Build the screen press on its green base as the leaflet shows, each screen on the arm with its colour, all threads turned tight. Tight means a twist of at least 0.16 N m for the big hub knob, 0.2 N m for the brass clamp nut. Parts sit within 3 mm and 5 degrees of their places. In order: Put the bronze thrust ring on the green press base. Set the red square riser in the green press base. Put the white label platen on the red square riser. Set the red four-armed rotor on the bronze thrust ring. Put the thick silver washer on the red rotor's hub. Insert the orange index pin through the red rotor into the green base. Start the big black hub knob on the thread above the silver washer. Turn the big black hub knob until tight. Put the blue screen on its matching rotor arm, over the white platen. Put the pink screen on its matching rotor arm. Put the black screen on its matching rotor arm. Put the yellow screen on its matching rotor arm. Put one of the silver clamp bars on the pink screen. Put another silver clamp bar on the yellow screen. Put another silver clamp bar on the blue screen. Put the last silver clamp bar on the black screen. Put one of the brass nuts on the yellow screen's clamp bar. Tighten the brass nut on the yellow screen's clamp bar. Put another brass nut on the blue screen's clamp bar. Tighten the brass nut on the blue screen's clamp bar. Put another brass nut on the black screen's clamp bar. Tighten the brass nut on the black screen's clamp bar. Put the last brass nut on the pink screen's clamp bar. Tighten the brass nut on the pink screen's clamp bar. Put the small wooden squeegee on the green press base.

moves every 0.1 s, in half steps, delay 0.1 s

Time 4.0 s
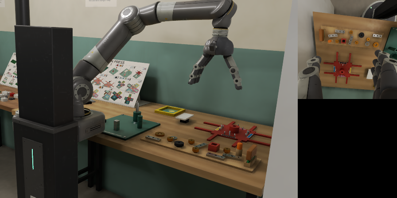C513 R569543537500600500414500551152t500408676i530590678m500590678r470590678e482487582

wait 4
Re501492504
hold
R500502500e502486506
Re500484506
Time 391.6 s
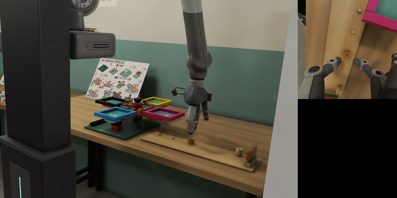C513 R552595543500600500540501592034t500470676i530624657m500528678r470625657e521431532

R498508501499502498500
hold
hold
R498522499502498501500
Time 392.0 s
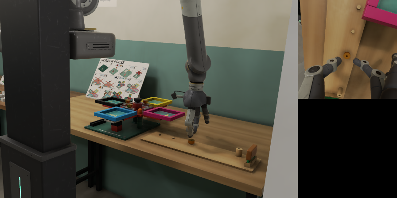C513 R552597543500600499542501591034t500470676i530624657m500528678r470625657e522434533

R496542499502496501500
R498544499
R501534502
R501518502
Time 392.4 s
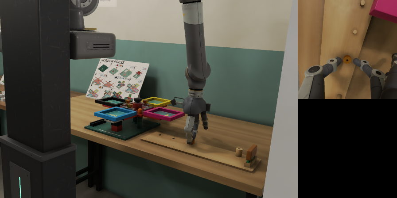C513 R551605543500600500541500591034t500470676i530624657m500528678r470625657e525440533

hold
hold
Rt500505500m500496500
Rt500506500m500495500
Rt500506500m500495500
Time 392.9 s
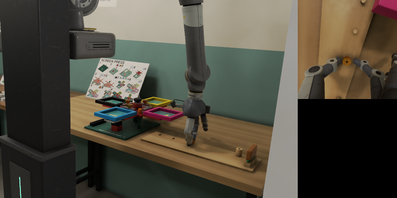C513 R551606543500600500541500591033t500471676i530624657m500527678r470625657e526442533

Rt500506500m500495500
Rt500506500m500495500
Rt500503499m500496499
Rt500506497i500495504m500490496r500495504
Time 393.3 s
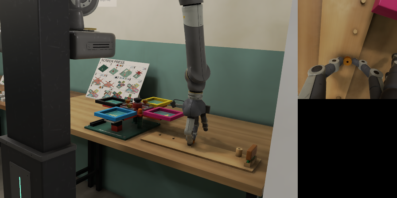C513 R551606543500600500541500591023t500477677i530624657m500523679r470625657e526442533

Rt500510495i500493506m500483493r500493506
Rt500511495i500492506m500482493r500492506
R498494501t500512496i500492506r500492506
R498490499i500492506r500492506
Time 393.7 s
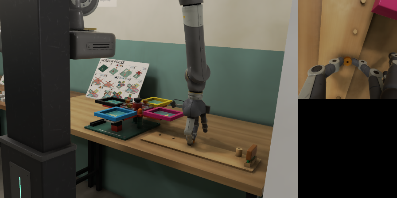C513 R551606543500600500541500591020t500478675i530618662m500521678r470618662e526442533

R500486500i500492505r500492505
R502482499i500492505r500492505
R500478500i500492505r500492505
R500478500i500492505r500492505
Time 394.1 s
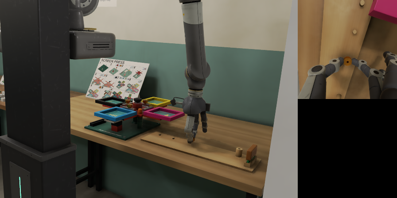C513 R551603543500600500541500591020t500478675i530608669m500521678r470608669e525439533

R500484500i500492504r500492505
Ri500492504r500492504
R500500500
hold
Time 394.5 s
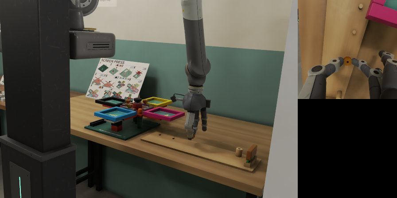C513 R551600543500600500541500591020t500478675i530598674m500521678r470599675e524437532

R500494500
R500466500i500499501r500498501e486472502
R497438505e471446502
R485422519e459434508
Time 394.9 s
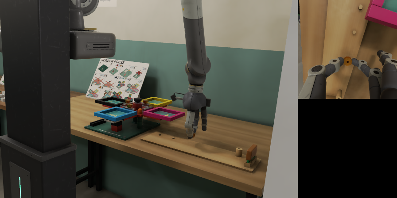C513 R551597543500600500541500591020t500478675i530596676m500521678r470596676e523434532

R470422534
R455442553
R444466566
R438480574
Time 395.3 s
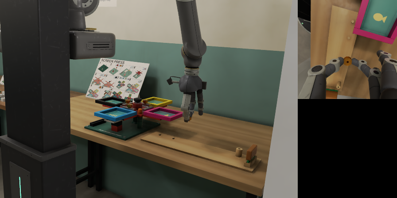C513 R545582550500600501541499591020t500478675i530595677m500521678r470595676e512420536

R437486577
R436488575
R438488574
R436490575
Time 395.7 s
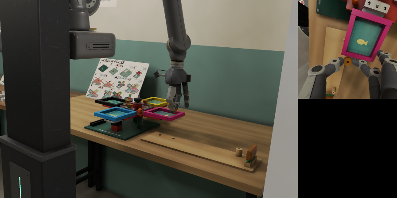C513 R531578567500600500541500591020t500478675i530595677m500521678r470594676e501417548

R436490575
R437490577
R437490577
R440496574
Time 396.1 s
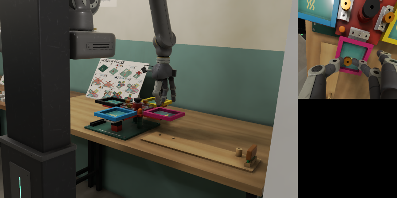C513 R517576583500600500541500591020t500478675i530595677m500521678r470594676e488415558

R445504568500502500500
R461518545
R479530523
R494522508
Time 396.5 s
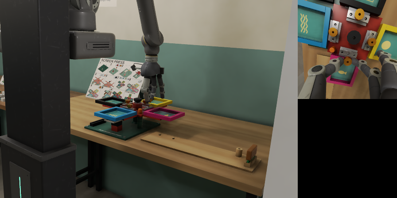C513 R505577597500600500542500591020t500478675i530595677m500521678r470594676e478418566

hold
hold
hold
hold
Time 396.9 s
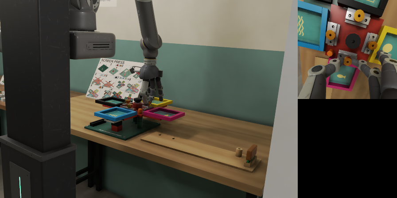C513 R504580598500600500542500591020t500478675i530595677m500521678r470594676e478420568

R499502498
R497506497
R498510499
R500510500
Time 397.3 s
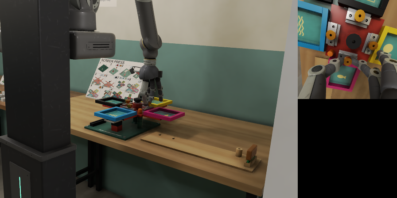C513 R504580598500600500542500591020t500478675i530595677m500521678r470594676e478421568

R500510500
R499510498
R499508498
hold
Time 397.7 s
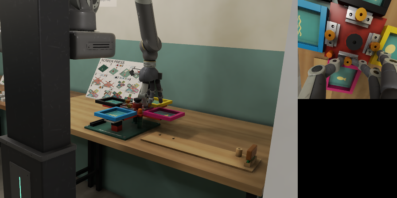C513 R504583598500600500542500591020t500478675i530595677m500521677r470594676e479422569

hold
R500500500
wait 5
R498500501500540500500
R498502501500580500500
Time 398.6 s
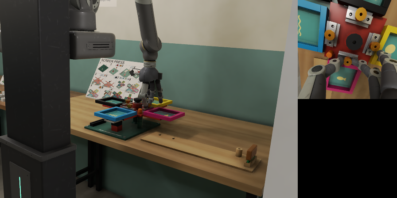C513 R504583598500600500542500591020t500478676i530595677m500521677r470594676e479422569

R498502501500594500500
R496500501500594500500
R496502501500594500500
R496502501500594500500t500508497m500486495
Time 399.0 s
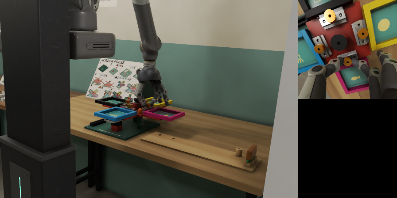C513 R504583598500600500589500546020t500478676i530595677m500521677r470594676e473423572

R498502501500592500500t500502499m500495499
R498502501500586500500t500499500m500501500
R498500501500554500500t500497500m500502500
R498500501t500496500m500502500
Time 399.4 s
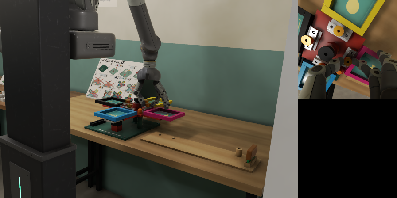C513 R504583598500600500597500477022t500478675i530595677m500523678r470594676e464425577

hold
Rm500501500
R499498502500492500500t500496501m500500499
R501484504500452500500t500495501
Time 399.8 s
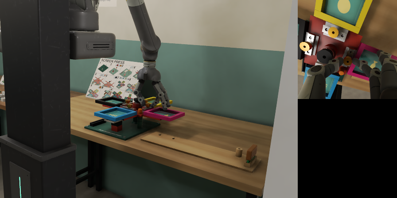C513 R504583598500600500595500470025t500477675i530595677m500525678r470594676e463426577

R503474503500410500500t500498501i500530480m500497500r500530480
R505480503498394501500t500503499i500528481m500496499r500529481
R502492501498392501500t500508498i500516489m500491498r500517489
R501500502500392500500t500501500i500508493m500500501r500508493
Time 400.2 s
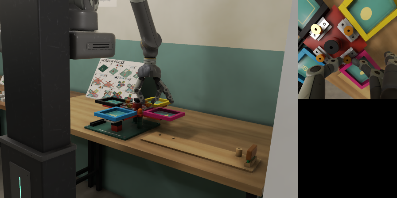C513 R504579599500600500597500526025t500474676i530617664m500523677r470616663e469421573

R500500500500392500500t500502500i500503498m500497500r500503498
R498498501500392500500t500497501i500504497m500503502r500504497
R498498501500392500500
R498500501498394501500
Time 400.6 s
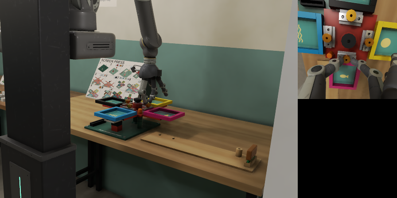C513 R504579599501600500545500589019t500477675i530624658m500520677r470624657e477420568

R498500501498394501500
R498500499501392502500m500501500
R498500499501392502500e530500481
R499500498500394500500
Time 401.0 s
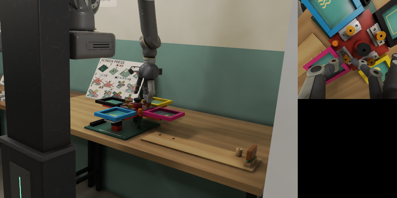C513 R503579599500600500463500593023t500476676i530625657m500522678r470625657e485419563

R498502499500394500500
R498502499500392500500
R499502496500392500500
R499500498500392500500
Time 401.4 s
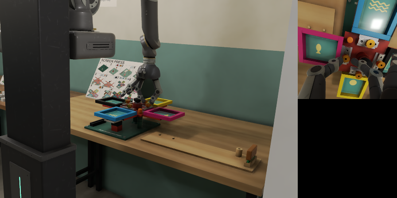C513 R503579599500600500406500534023t500476676i530625657m500522678r470625657e492420559

R499502498500392500500t500504500m500496500
R501504498500394500500m500495500
R501504498500402500500t500505500m500495500
R502502499500440500500t500504500m500495500
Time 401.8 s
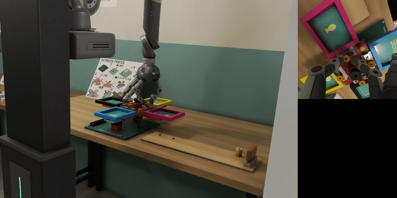C513 R503579598500600500412500453018t500478676i530625657m500519678r470625657e499422554

R500502500500480500500t500504500m500495500
Rt500505500m500499500
Rt500505500
R500502500500510500500t500502499m500495498
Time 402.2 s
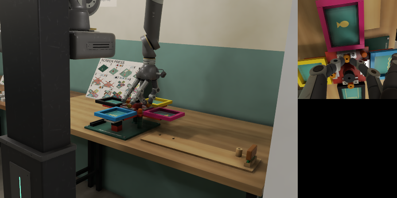C513 R503579598500600500428500430012t500481676i530625657m500516679r470625657e502423552

R498502499500548500500t500504498i500497503m500490497r500496504
R496502499500588500500i500495504r500493506
R499502502500606500500t500504498i500495504m500492497
R501504504501612502500t500504499i500495504m500493498r500495504
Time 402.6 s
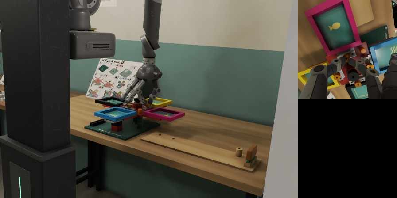C513 R503579598501600500409501459004t500484675i530622659m500511677r470621660e499421555

R502504501501614502500i500492506m500493497r500494504e464496527
R501504502500614500500t500505498i500492506m500491496r500494505
R501504502498612501500t500506498i500492505m500490496r500493505
R500504500498612501500i500493504m500489495r500494504
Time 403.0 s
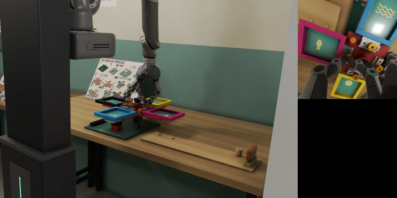C513 R503579599500600500409500541004t500484675i530614666m500511677r470614665e491420560

R499504498500612500500t500508497i500493504m500488495r500497502
R499504498500612500500i500492505m500487494r500496502
R499504498500612500500t500509497i500492504m500486494r500495503
R498504499500612500500i500492504r500494503
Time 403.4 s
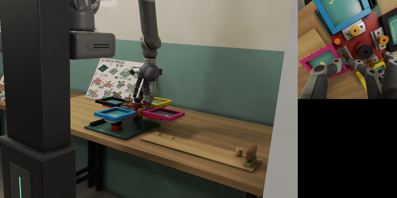C513 R504579599500600500471500596003t500484675i530605671m500510677r470609669e484420564

R498504499500612500500i500494503r500493504
R496504499500612500500
R496504499500614500500i500497501r500494503
R496504499502612499500
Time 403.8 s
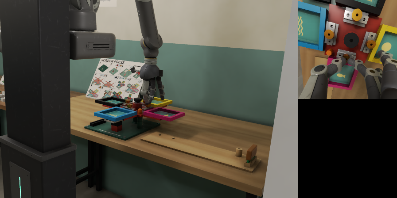C513 R505579599500600499552500585002t500485675i530597675m500511677r470601674e476420569

R494504500502612499500
R494504502501612502500r500497501
R494504502501612502500
R492504502500612500500
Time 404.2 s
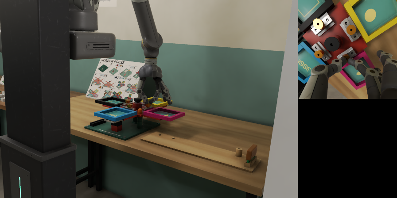C513 R505579598500600500599500517002t500485675i530595676m500511677r470596676e469422573

R492504502500614500500
R493504504500614500500e442526529
R495504504500612500500e439526528
R495504504500612500500
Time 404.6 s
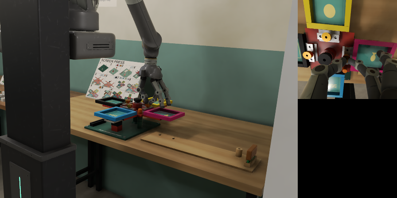C513 R505579597500600500577500436002t500486675i530595676m500512678r470595676e457426578

R495504506502612499500
R495504506502612499500
R495504506500612500500
R495504506500612500500
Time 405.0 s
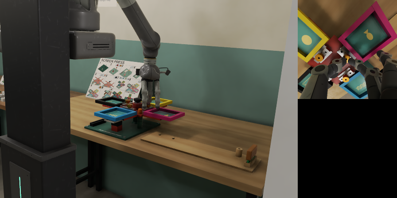C513 R504579597500600500503500400002t500486675i530595676m500512677r470595676e446432583

R495504506502610499500
R496504507502608499500
R498504507500606500500t500504498i500507497m500490495r500507497
R498504507500604500500t500496500i500519490m500501499r500519490
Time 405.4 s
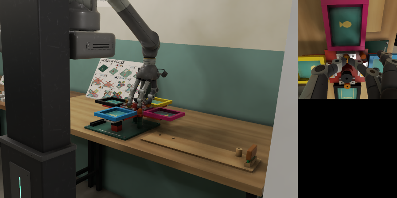C513 R503579597500600500428500430002t500486675i530595676m500511677r470595676e436439586

R500504506500572500500t500491501i500524486m500510501r500522486
R499504504502528499500t500490501i500519487m500512501r500520486
Rt500489502i500513490r500513490
Rt500490502i500505495m500504500r500508493
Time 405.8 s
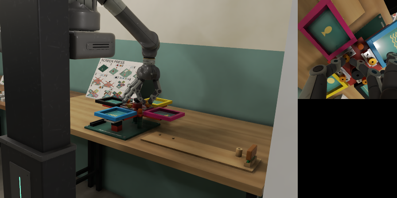C513 R503580598500600500403500475014t500482674i530619662m500518678r470617663e430444587

R502502501500498500500t500492501r500503497
R502498501500466500500t500495501i500505496
R502492499500424500500t500501500i500503497r500504496
R501492498500402500500t500503500
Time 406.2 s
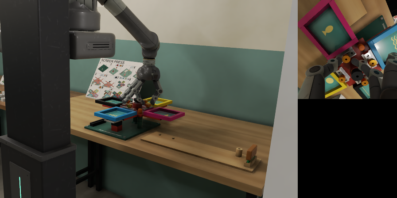C513 R503580598500600500407500464028t500472676i530620661m500522678r470622660e432443587

R501496498500398500500i500505496
R502500499500394500500t500503499i500505496
R502500499500392500500t500502500e540472488
R504500499500392500500t500501500
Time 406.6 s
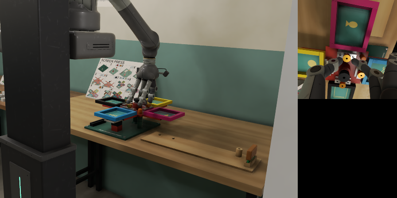C513 R503579598500600500459500409025t500474676i530622659m500522678r470622660e440435584

R502500499500392500500
R502498501500392500500
R502498501501392502500
R502500501501392502500
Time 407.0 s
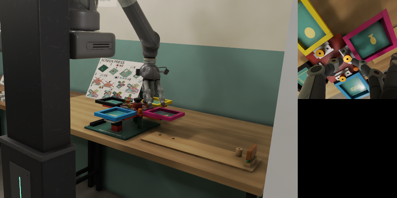C513 R504579598501600500541500409024t500475676i530624657m500522678r470622660e450428581

R502500501500392500500
R501498502500390500500
R500500500500390500500
R500500500500392500500
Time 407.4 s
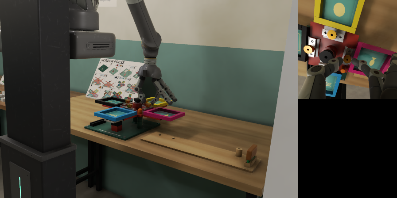C513 R504579598500600500596500471024t500475676i530624657m500522678r470622660e462423576

R501500502500392500500
R501500502500392500500
R498500501498392501500
R498500501498392501500
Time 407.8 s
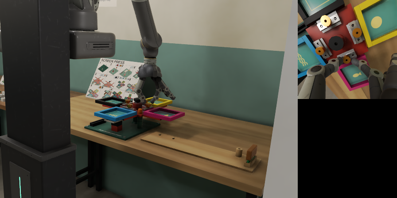C513 R504579599500600500585500553024t500475676i530624657m500522678r470622660e472421571

R498500501500392500500
R498500501501392502500
R498498501501394502500
R498498501500394500500
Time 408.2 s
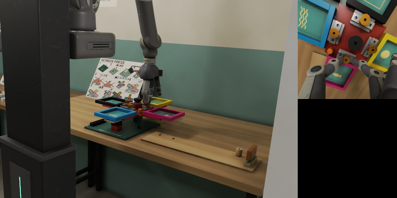C513 R504579599500600500516500599024t500475676i530624657m500522678r470622660e480420567

R498500499500392500500
R498502499500392500500
R499500496500392500500
R499500496500392500500
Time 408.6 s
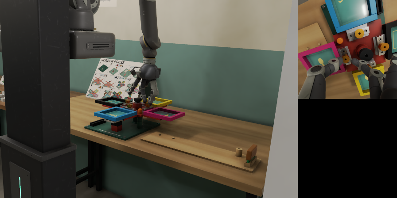C513 R503579599500600500437500578024t500475676i530624657m500522678r470622660e488420562

R497502497500392500500m500502501e526504482
R499502498500392500500
R499502498500392500500
R501504498500392500500t500505500m500495500r500503497
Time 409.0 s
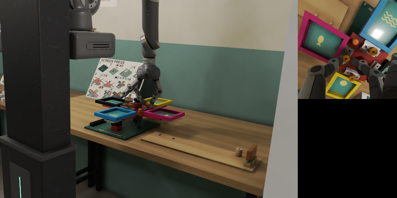C513 R503579599500600500400500504024t500475676i530624657m500522678r470622660e494420557

R501504498500392500500
R502502499500418500500t500505500m500495500
R500502500500462500500t500499500m500495500
Rm500495500
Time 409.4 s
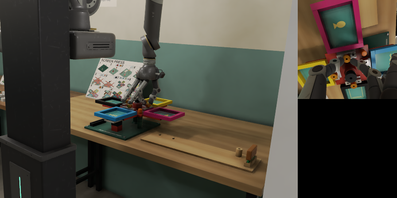C513 R503580598500600500425500433016t500479676i530624657m500518678r470621660e502423553

Rt500503499m500496498r500503497
Rt500507498i500498502m500494497r500501499
R500500500500526500500i500496504r500499500
R500500500500570500500i500495504m500494498r500499501
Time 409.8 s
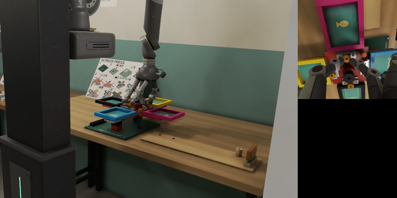C513 R503580598500600500428500430012t500479676i530624658m500515677r470620661e502423553

R499502502500600500500t500504499i500495504m500494498r500499501
R499504502500610500500t500503499i500494504m500494498r500499500
R501502502500612500500t500503499i500492506m500494498r500498501
R500502500500612500500t500504499i500492506m500493497r500497502
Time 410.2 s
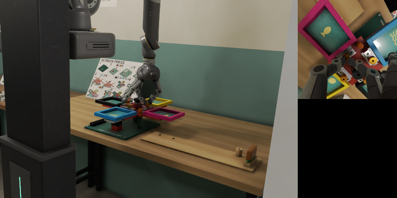C513 R503580599500600500401500489004t500484674i530617663m500511676r470616664e496421557

R500504500500612500500t500505499i500492505m500492497r500492505e462498528
R500502500500614500500t500506498i500493504m500491496
R500502500499612502500i500494504m500490496r500492505
R499504498501612502500t500507497i500492504m500489495r500492505
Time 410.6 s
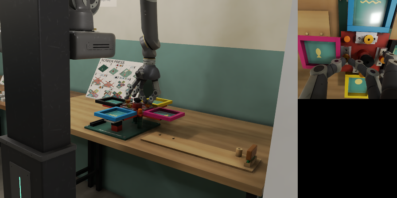C513 R503580599501600500426500567003t500484674i530607670m500511676r470609669e488420562

R499504498500614500500i500493504r500492505
R498504499500612500500i500494503r500493504
R496504499500612500500i500495502r500495502
R496504499501612502500i500496502
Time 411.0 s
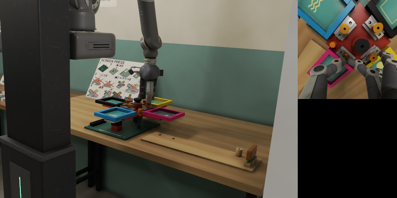C513 R505580599501600500502500600003t500484674i530599674m500511676r470600674e482420566

R496504499501612502500i500497501r500497501
R496504499500612500500e456508527
R496502499500612500500
R494502500500612500500
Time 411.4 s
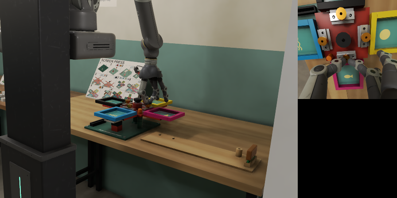C513 R505580599500600500576500564003t500485674i530595676m500511676r470596675e474421571

R496504499500612500500r500499501
R494504500500612500500
R494502502500612500500
R494504502500612500500r500499500
